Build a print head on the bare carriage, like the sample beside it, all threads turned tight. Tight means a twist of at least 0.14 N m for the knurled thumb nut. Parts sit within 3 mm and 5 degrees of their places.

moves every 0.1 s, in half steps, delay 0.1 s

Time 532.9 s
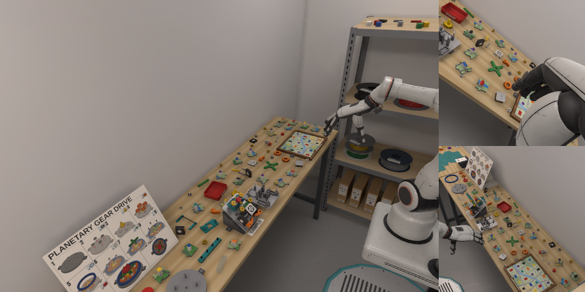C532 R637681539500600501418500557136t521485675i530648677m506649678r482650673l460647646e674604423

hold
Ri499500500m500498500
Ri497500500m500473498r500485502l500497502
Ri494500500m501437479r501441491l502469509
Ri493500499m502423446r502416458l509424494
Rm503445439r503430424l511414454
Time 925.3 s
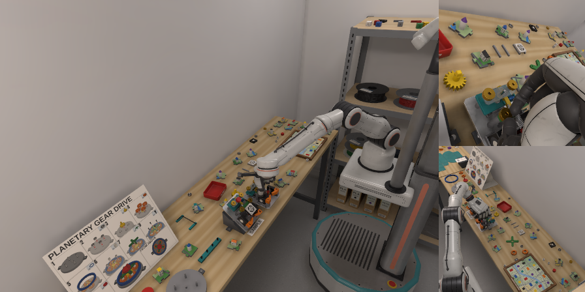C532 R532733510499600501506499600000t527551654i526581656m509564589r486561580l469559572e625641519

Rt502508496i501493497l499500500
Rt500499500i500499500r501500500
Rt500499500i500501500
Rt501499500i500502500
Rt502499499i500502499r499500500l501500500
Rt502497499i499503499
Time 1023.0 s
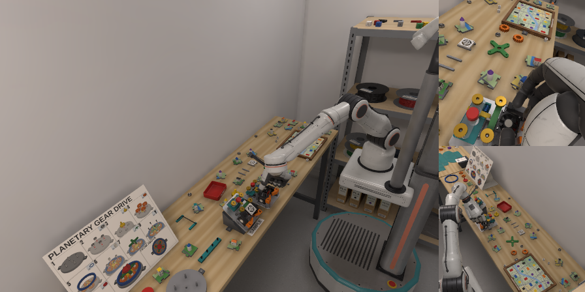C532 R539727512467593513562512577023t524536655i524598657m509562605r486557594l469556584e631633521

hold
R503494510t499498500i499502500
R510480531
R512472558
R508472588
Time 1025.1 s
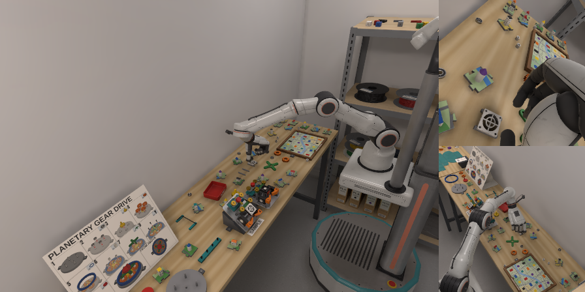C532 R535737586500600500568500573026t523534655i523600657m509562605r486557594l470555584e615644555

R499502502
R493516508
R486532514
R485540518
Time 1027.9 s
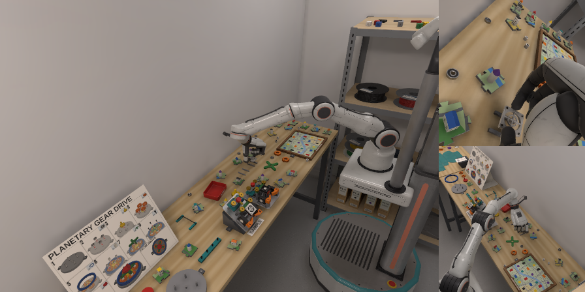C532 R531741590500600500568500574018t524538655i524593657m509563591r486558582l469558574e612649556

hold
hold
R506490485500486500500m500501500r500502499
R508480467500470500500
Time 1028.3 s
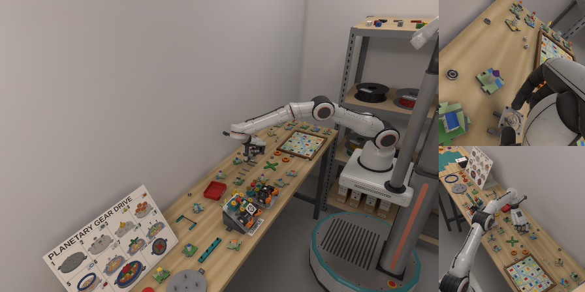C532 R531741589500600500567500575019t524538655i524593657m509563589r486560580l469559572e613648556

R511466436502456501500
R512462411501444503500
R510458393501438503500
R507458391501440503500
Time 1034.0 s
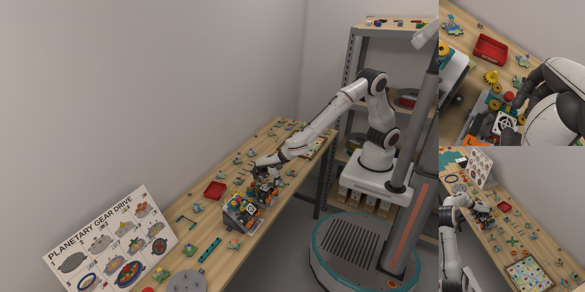C532 R538724512496600496425499566021t524537655i524596657m509562605r486557593l470556584e652612534

hold
R504498501
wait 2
R502500501i500499500
R502504501501502498500t500506500i500494500
R502510501503502497500t501511500i501489500
R503514499504502495500t500504499i500497499m500500499l500500499
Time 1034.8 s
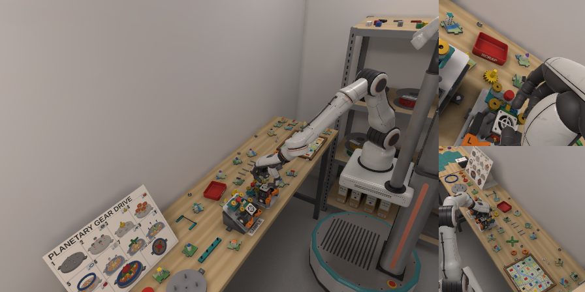C532 R539726512497600497425500566013t524542655i524591657m509562605r486557593l470556584e651613534

R501514498504502495500t500498500i500499500m500500501l500499500
R500512500503502497500t500499500i500497500
R502510501l501500501
R502504501t500505500
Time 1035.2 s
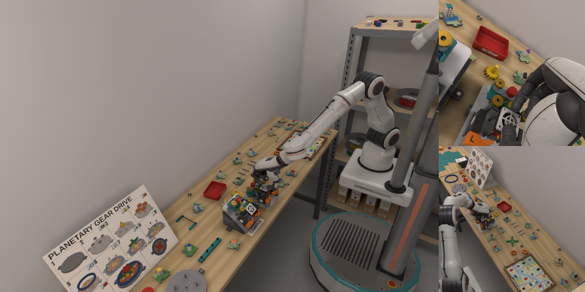C532 R539729512500600500426500568010t524543655i525587657m509562605r486557593l470555584e649615532

Rt500503499i500498499
Rt500507497i501493497m500500497r500501497l500501497
Rt500502500i500499500m499500500r500500501l500500499
Rt501502499i501497499m500500499r500500499l500500499
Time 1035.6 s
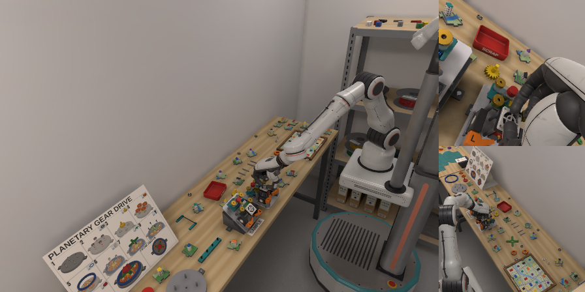C532 R539729512500600500426500567002t524549653i526583655m509562604r486557592l470556583e649615532

R502504501t500497501i499502501m500500502r500500502l500499502
R502510501t500499501i500502501
R502512501i499502501
R502514501
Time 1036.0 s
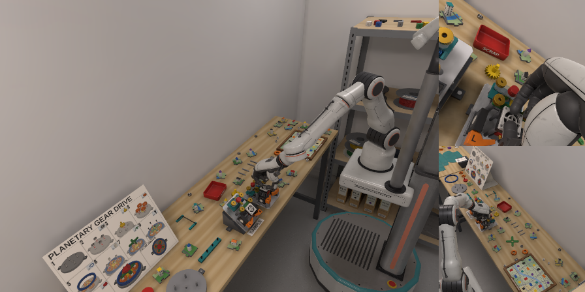C532 R538730512499600500426500567003t525548654i526583655m509562605r486557594l470555585e648615532

R502520501i499503502
R503526503t500500502
R503530503i499504503
R503532503
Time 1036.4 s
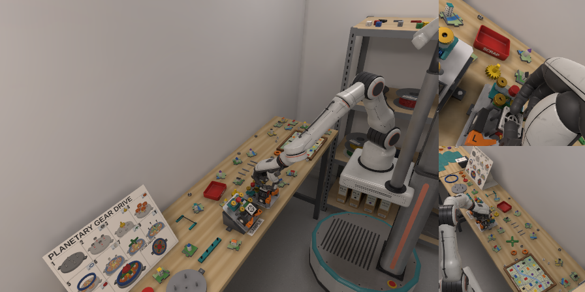C532 R538730512498600499426499567004t524548653i526584654m509562605r486557594l470555585e648615532

R503534503t501502501i500500502m500500498r500500498l501501498
R501536503t501504500i500498501m500499495r500500496l501501496
Rt501505499i500497500r500500496
Rt501506499i500497500m500500495r500500496l501501496
Rm500500495r500500496l501501496
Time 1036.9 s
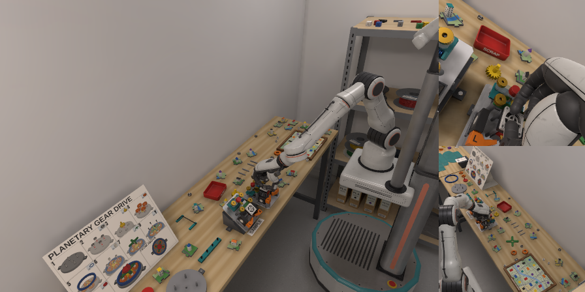C532 R538731512498600499426499568000t524550651i526582652m509561601r486557590l470556581e648615532

R506530500r500500496
R500500500500500500500t501502502m500500497l500500498
R502502501501500496500t501496503i499504504m500500501r499500500l501500500
R507500498t499486504i497514504m500501505r500500503l501498503
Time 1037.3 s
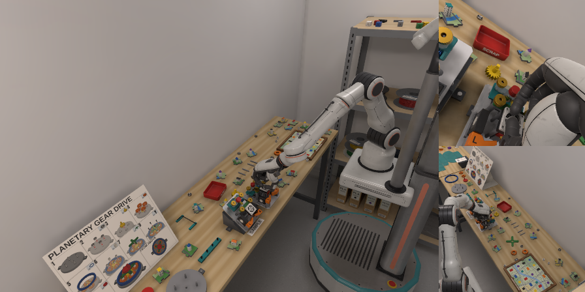C532 R538731512498600499426499568000t524553652i526580653m509561596r486557586l470557577e648615532

R519476494t499482505i497521505m500501506l500499506
R528446489t498480504i497520504m499501506r500500503
R537420475501500498500m499500505r499500503l500500504
R546408464t499495500i499503500
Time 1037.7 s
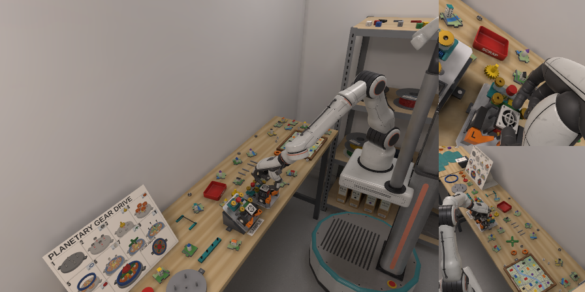C532 R542723510499600500426500568027t523533656i523601658m509562603r486557590l470556583e654612533

R544420463501500496500m500500502r500500503
R536440473i500499500r500500503
R520468486
hold
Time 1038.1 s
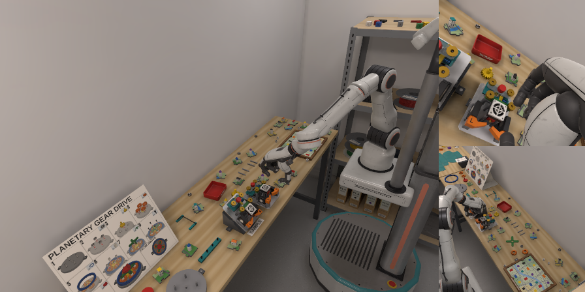C532 R550708503500600501426500568030t522530656i523602658m508562606r486557593l470556584e661608534

R502500501
R502500501501500498500
hold
hold
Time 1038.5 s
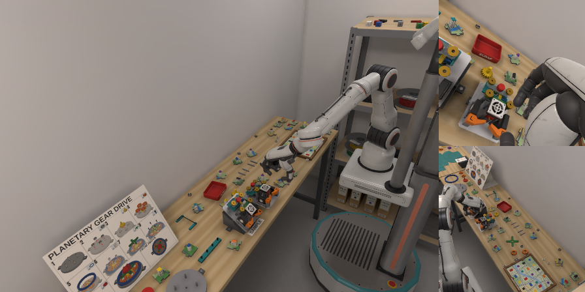C532 R550708503502600501426500568030t522530656i523602658m508562606r486557594l470556585e661608534

hold
hold
hold
hold
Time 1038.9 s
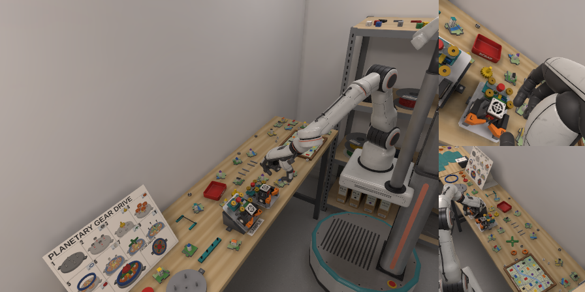C532 R550708503502600501426501568030t522530656i523602658m508562606r486557594l470556585e661609534

hold
hold
hold
hold
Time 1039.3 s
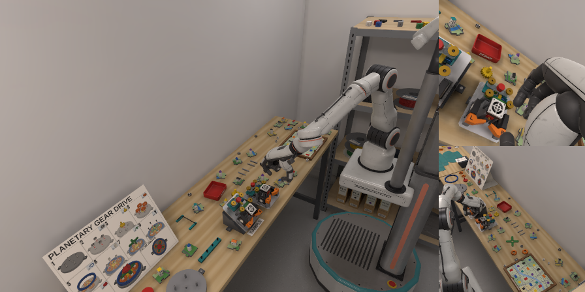C532 R550708503502600501426501568030t522530656i523602658m508562606r486557594l470556585e661609534

done
